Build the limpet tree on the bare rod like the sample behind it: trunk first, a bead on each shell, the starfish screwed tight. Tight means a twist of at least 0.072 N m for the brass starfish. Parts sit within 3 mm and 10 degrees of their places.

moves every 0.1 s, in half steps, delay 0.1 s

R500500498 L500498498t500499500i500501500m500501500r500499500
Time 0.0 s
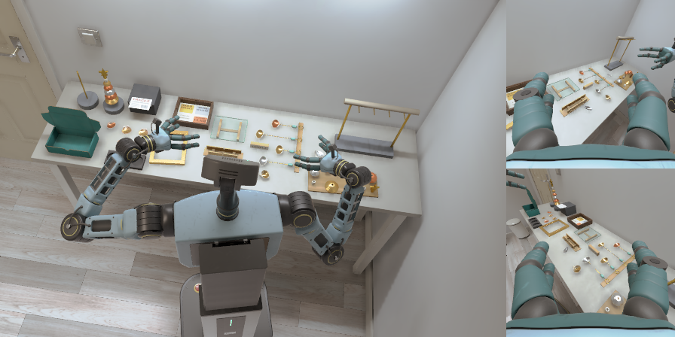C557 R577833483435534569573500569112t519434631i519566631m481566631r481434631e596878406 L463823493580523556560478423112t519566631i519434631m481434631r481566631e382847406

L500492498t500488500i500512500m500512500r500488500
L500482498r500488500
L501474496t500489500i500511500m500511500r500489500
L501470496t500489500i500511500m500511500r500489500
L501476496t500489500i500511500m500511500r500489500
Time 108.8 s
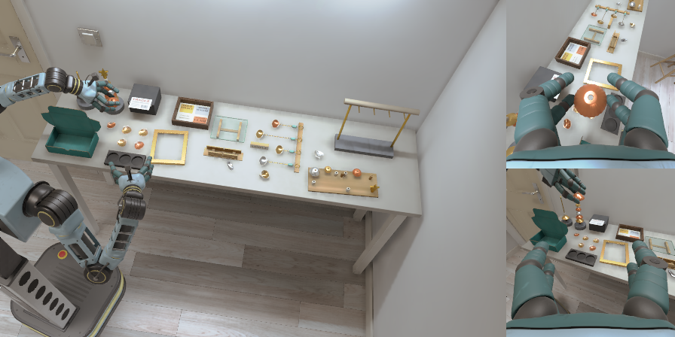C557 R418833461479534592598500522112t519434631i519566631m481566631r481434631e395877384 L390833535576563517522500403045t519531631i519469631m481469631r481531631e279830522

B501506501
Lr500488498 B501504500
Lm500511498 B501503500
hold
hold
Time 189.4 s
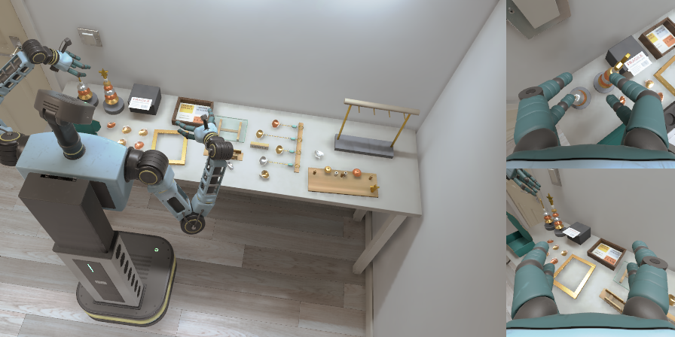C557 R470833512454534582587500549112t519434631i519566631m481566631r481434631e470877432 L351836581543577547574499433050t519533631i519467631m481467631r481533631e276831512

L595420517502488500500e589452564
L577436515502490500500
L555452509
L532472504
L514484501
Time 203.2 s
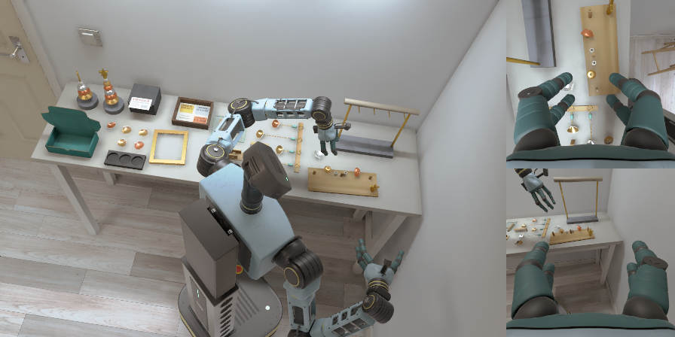C557 R627833386526534590596500472112t519434631i519566631m481566631r481434631e570877331 L604856504533594494482500402050t519533631i519467631m481467631r481533631e513830522

L510564469505514517500
L503538482502508511500
hold
hold
hold
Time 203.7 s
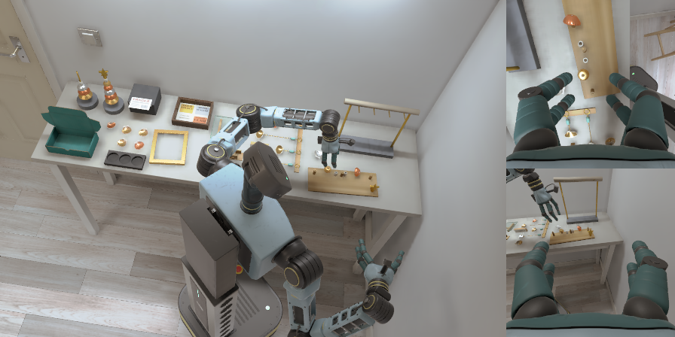C557 R627833386526534590596500472112t519434631i519566631m481566631r481434631e569877331 L605866499523597494474500403050t519533631i519467631m481467631r481533631e520833518

hold
B501499500
B507493501
B518483502
B528473503
B534468504
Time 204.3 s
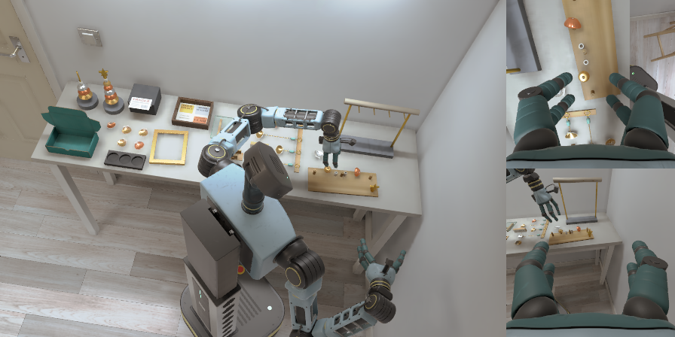C557 R630832387526534590596499472112t519434631i519566631m481566631r481434631e574877331 L608866499523597493475500403050t519533631i519467631m481467631r481533631e525833517

B534468504
B528474503
B516485502
hold
hold
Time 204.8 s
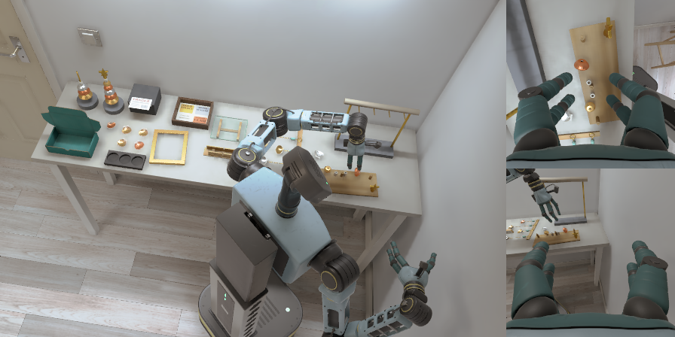C557 R655834385525534591596501474112t519434631i519566631m481566631r481434631e595877330 L631867498522597494476500403050t519533631i519467631m481467631r481533631e544833516

hold
hold
hold
hold
hold
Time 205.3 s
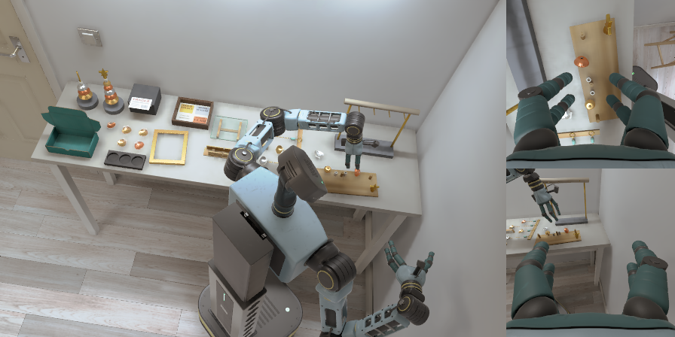C557 R652833386525534591596500474112t519434631i519566631m481566631r481434631e595877330 L629867498523597494476500403050t519533631i519467631m481467631r481533631e544833515

hold
hold
hold
hold
L508508500501502504500
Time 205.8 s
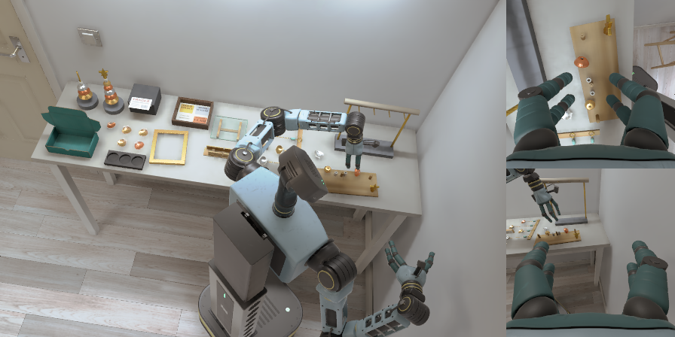C557 R652833386525534591596500474112t519434631i519566631m481566631r481434631e595877330 L629866498523597494476500403050t519533631i519467631m481467631r481533631e544833515

L518520502502506509500
L536540503505512515500
L552558504506516520500
L558570505507514518500
L556574505507512516500
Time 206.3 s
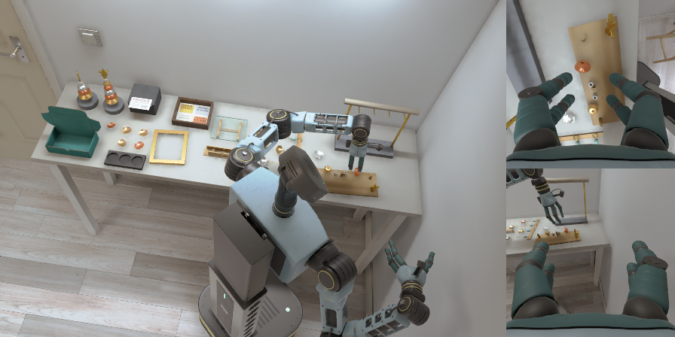C557 R652833386525534591596500474112t519434631i519566631m481566631r481434631e595877330 L635873498514599495470499405050t519533631i519467631m481467631r481533631e554832509

L546566505506508509500
L534554505
L520536504
hold
hold
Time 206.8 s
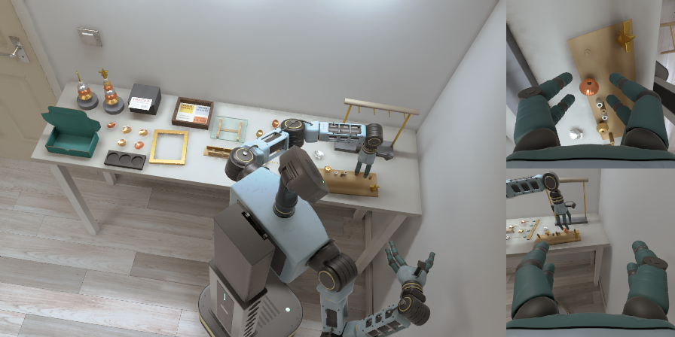C557 R652833386525534591596500474112t519434631i519566631m481566631r481434631e595877330 L642884499508600497466500406050t519533631i519467631m481467631r481533631e561833502

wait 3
L498498500
hold
hold
L496510499500504500500
L496522499500508500500
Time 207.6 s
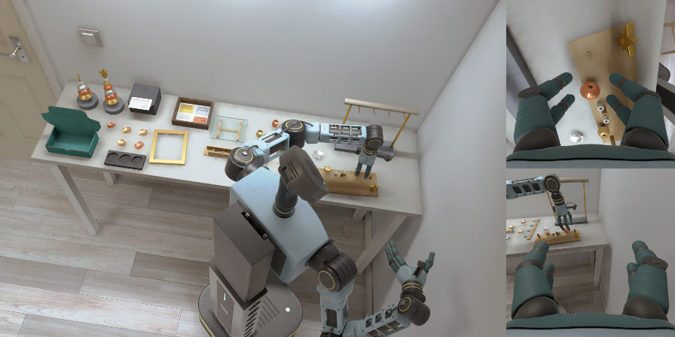C557 R652833386525534591596500474112t519434631i519566631m481566631r481434631e595877330 L643885499508600497465500406050t519533631i519467631m481467631r481533631e562834501

L496532499500510500500
L496536499
L496536499500506500500
L496532499
L496522501
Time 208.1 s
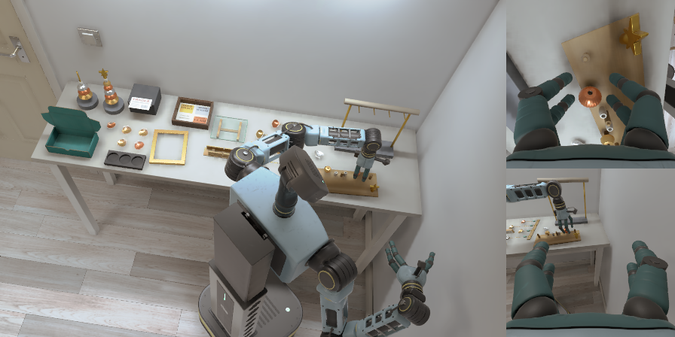C557 R652833386525534591596500474112t519434631i519566631m481566631r481434631e595877330 L643891499508600497461500408050t519533631i519467631m481467631r481533631e562836500

hold
hold
Lt500495500i500505500m500505500r500495500
hold
L498498500t500495500i500505500m500505500r500495500
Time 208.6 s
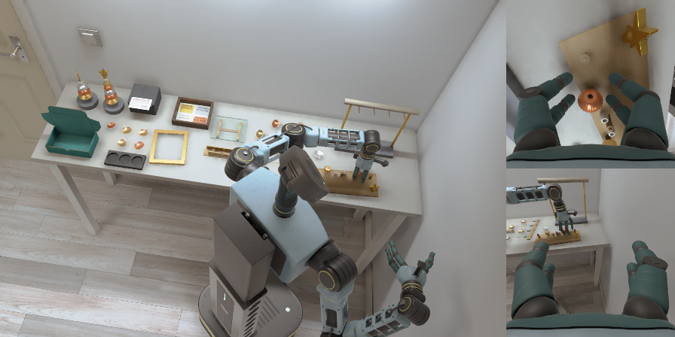C557 R652833386525534591596500474112t519434631i519566631m481566631r481434631e595877330 L643893499508600497460500408046t519531631i519469631m481469631r481531631e562837500

Lt500495500i500505500m500505500r500495500
Lt500495500i500505500m500505500r500495500
Lt500498500i500503500m500503500r500497500
Lt500495498i500507498m500508498r500492498
Lt500492497i500512496m500513496r500487496
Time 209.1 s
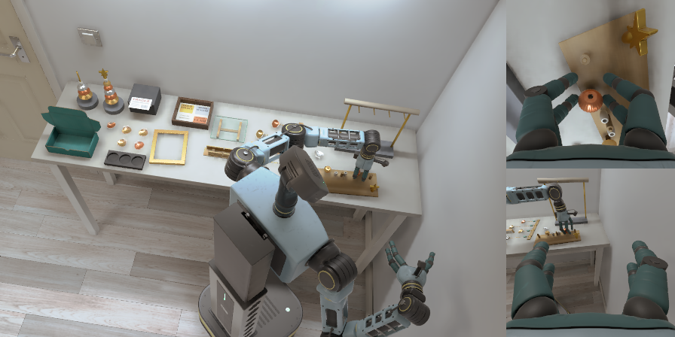C557 R652833386525534591596500474112t519434631i519566631m481566631r481434631e595877330 L643893499508600497460500408033t519525631i519475631m481474631r481526631e562837500

Lt500491497i500515495m500517495r500483495
Li500511497m500515496r500485496
Lt500506503i500492503m500501501r500499501
hold
hold
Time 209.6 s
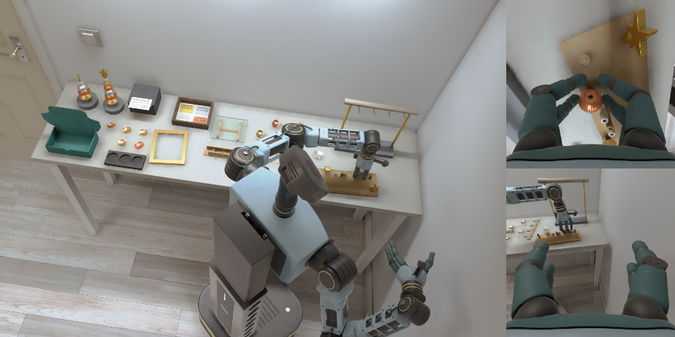C557 R652833386525534591596500474112t519434631i519566631m481566631r481434631e595877330 L643893499508600497460500408024t519521631i519482630m481475631r481525631e562837500

hold
L498488500r500497500
L496476499m500503499
L494452499498500498500m500504499r500496499
L490430500497498495500
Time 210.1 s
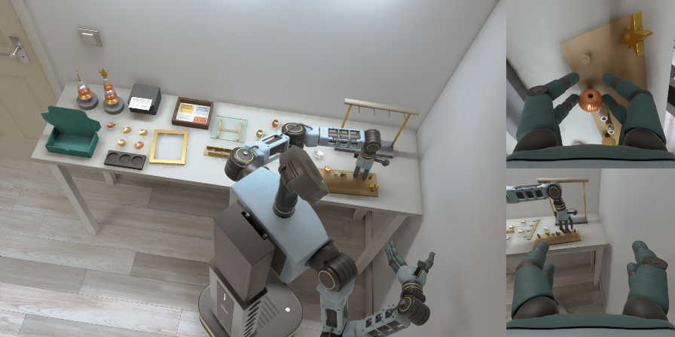C557 R652833386525534591596500474112t519434631i519566631m481566631r481434631e595877330 L643890499508600497460500408031t519524632i519477631m481475632r481525632e562836501

L484404501494496487500m500504499e470470541
L475384501492494480500r500496499
L465370499489494475500m500505499r500495499
L461364500487492471500
L459362500487492471500r500495498
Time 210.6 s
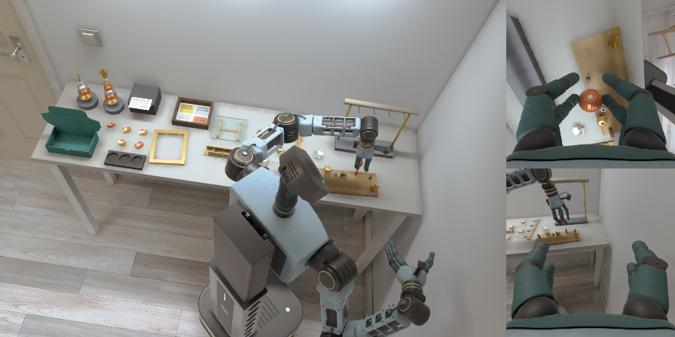C557 R652833386525534591596500474112t519434631i519566631m481566631r481434631e595877330 L640871499519598493463500407031t519524632i519477631m481475631r481525632e555832508

L457362500488492469500m500505499
L457360500488492469500m500506498r500494498
L457362500488492469500e449472533
L459368500490494469500e449472529
L464380499489494471500m500506499
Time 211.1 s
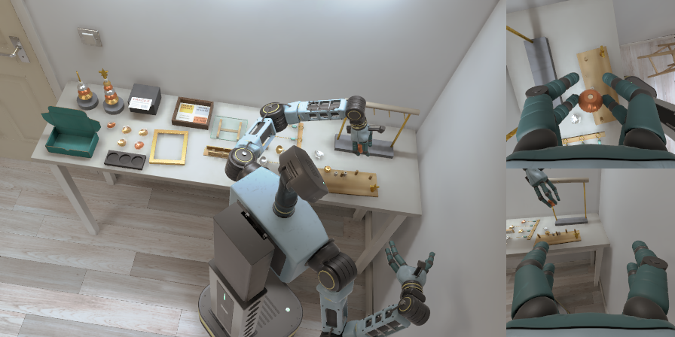C557 R652833386525534591596500474112t519434631i519566631m481566631r481434631e595877330 L633845499539591487468500405031t519524632i519477631m481475631r481525631e544828516

L470402498492496478500r500494499
L478428498493496484500m500507499
L486456499r500493499
hold
hold
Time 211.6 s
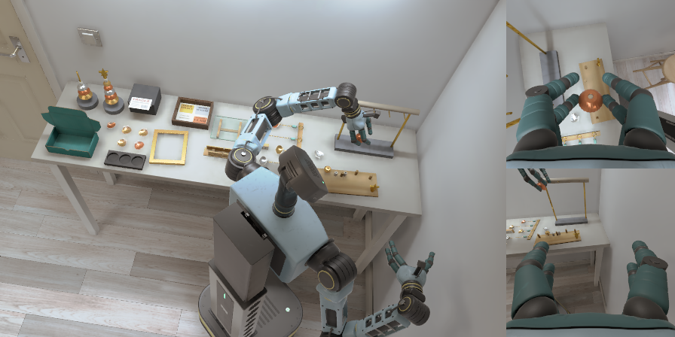C557 R652833386525534591596500474112t519434631i519566631m481566631r481434631e595877330 L628829499551585484471500404031t519524632i519477631m481476631r481525631e538824520

L496496499m500507498
Lm500508498r500492498
hold
hold
B499502501
Lm500508498 B494507505
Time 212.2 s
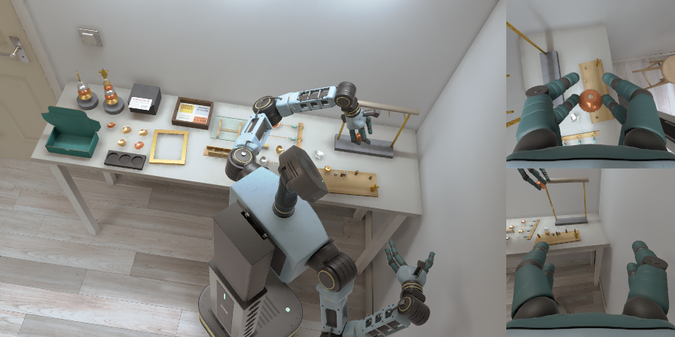C557 R652833386525534591596500474112t519434631i519566631m481566631r481434631e595877330 L628828499551585484471500404031t519524632i519477631m481476631r481525631e537824520

L496500501500500498500r500491498 B487515511
B480523518
Lm500509498 B474530523
B469536528
B464542532
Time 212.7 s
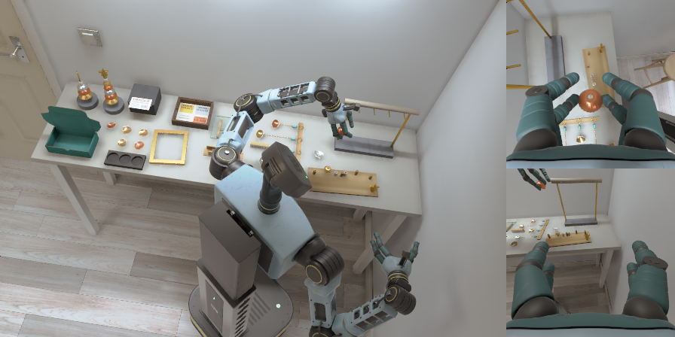C557 R638833395519534592598500479112t519434631i519566631m481566631r481434631e587877335 L608828506552584488477500403031t519524632i519477631m481476631r481524631e519824522

B460546536
Lr500491498 B457549538
B455551539
Lm500510498r500490498 B454552540
B455552540
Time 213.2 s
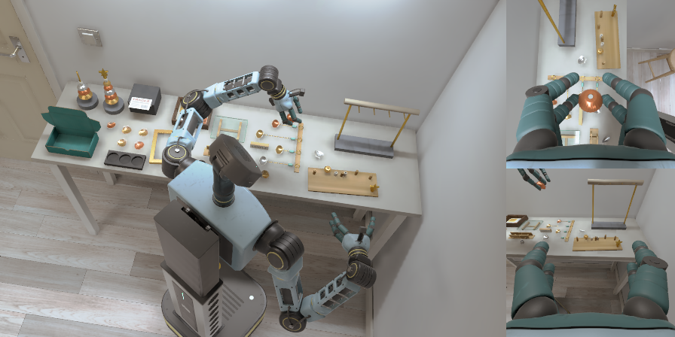C557 R604833414507534594600500493112t519434631i519566631m481566631r481434631e562877347 L559828520554584495490500400031t519524632i519477631m481476631r481524631e471824523

Lr500490497 B456550539
B459547537
Lm500510497 B462543534
B467539530
B472533525
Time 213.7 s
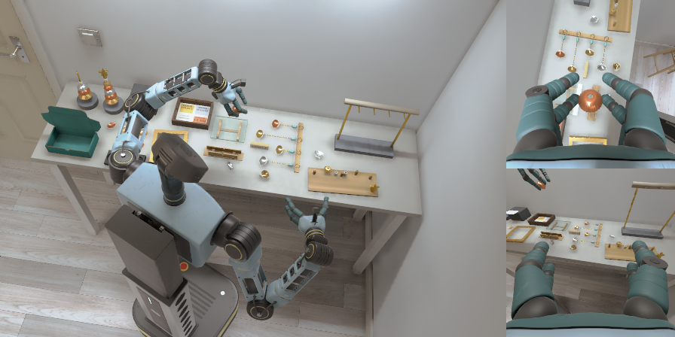C557 R565833429493534594600500508112t519434631i519566631m481566631r481434631e531877357 L504828528554584503505500400031t519524632i519477631m481476631r481524631e412824517

Lr500490497 B478526520
Lm500511497 B484518514
Lr500489497 B491511508
B497505504
B500507505
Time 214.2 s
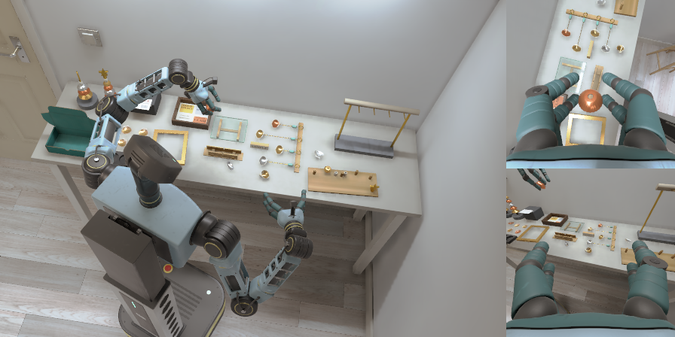C557 R552833433488534593599500512112t519434631i519566631m481566631r481434631e521877359 L487828528554584505510500401031t519524632i519477631m481476631r481524631e395824513

B499516509
B497528516
B496538522
B495546528
B495553531
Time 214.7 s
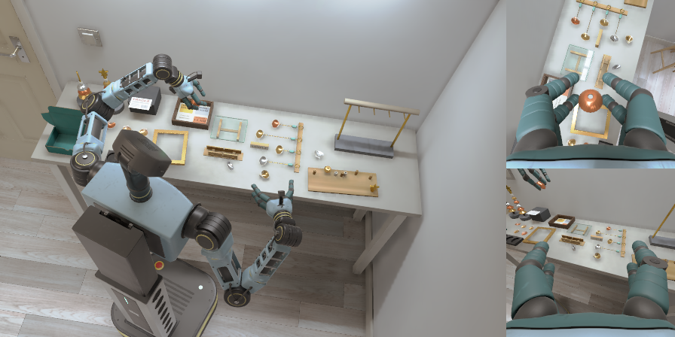C557 R535833446482534592598500519112t519434631i519566631m481566631r481434631e509877371 L464828537553584509517500401031t519524632i519477631m481476631r481524631e373824516

B494559535
Lr500488497 B493563538
Lm500512496 B492566540
B492567540
B492567540
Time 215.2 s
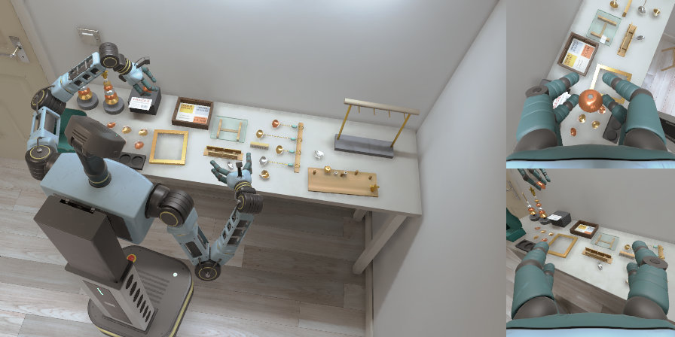C557 R501833469471534589595500531112t519434631i519566631m481566631r481434631e487877388 L419828550552584515529500404031t519524632i519477631m481476631r481524631e336824517

B492565540
Lm500512497 B493562538
B494557534
L503498496 B495551530
B496543526
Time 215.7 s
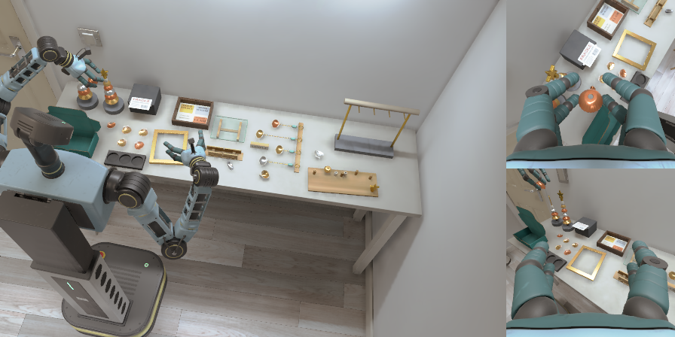C557 R456833490458534584589500545112t519434631i519566631m481566631r481434631e452877410 L362828558549584523543500410031t519524632i519477631m481476631r481524631e281824512

Lr500487497 B497534521
B497525515
B498515509
hold
hold
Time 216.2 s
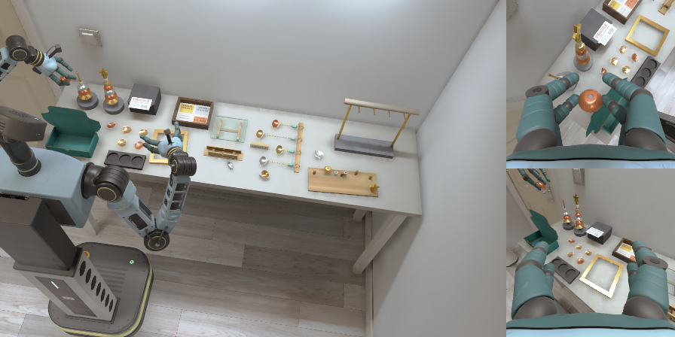C557 R440833495454534582587500549112t519434631i519566631m481566631r481434631e440877415 L344828558548584525547500412031t519524632i519477631m481476631r481524631e266824509

hold
Lm500513497
hold
hold
hold
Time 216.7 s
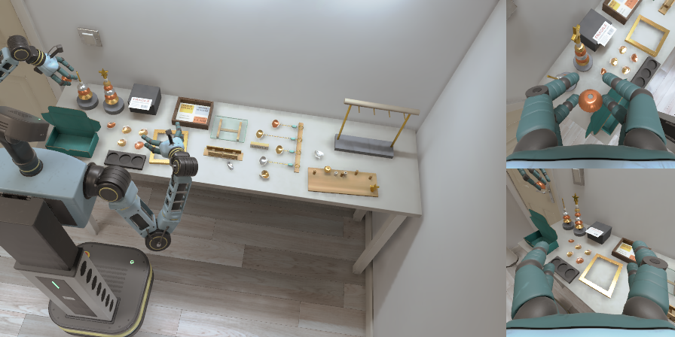C557 R442833495454534582587500549112t519434631i519566631m481566631r481434631e441877415 L345828558548584525547500412031t519524632i519477631m481476631r481524631e266824509

hold
L499504506503498495500
L495508515506496489500r500487496
L490518531512494480500
L485524544516492473500
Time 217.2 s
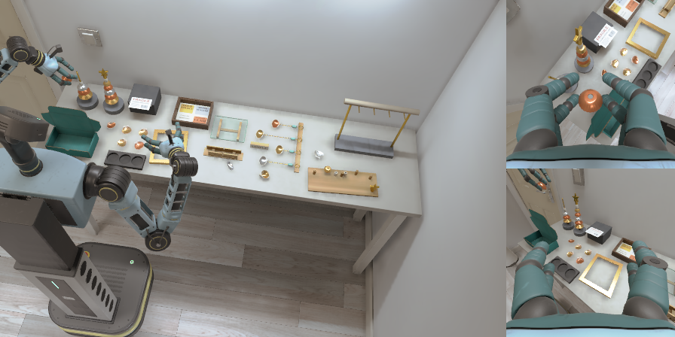C557 R442833495454534582587500549112t519434631i519566631m481566631r481434631e441877415 L345829560551581528549500413031t519524632i519477631m481476631r481524631e264826508

L483532554519492465500m500514496
L482536560521490463500r500487496
L481538564524488462500
L481538564523488464500
L482538560522490470500
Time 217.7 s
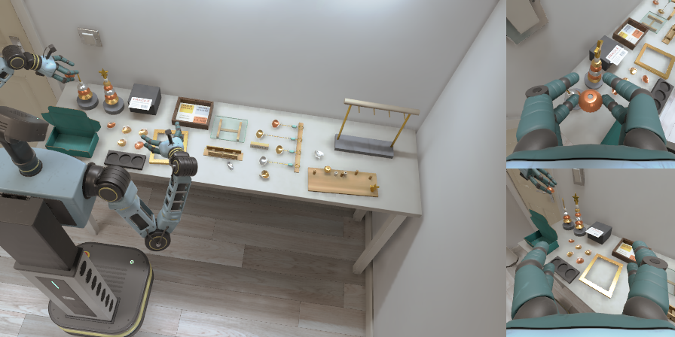C557 R441833495454534582587500549112t519434631i519566631m481566631r481434631e441877415 L342836572566563542554499416031t519524632i519477631m481476631r481524631e257836502

L485538556517492477500
L488538551513494484500
L491536545508496489500
L492532539r500486496
L493526533503498496500
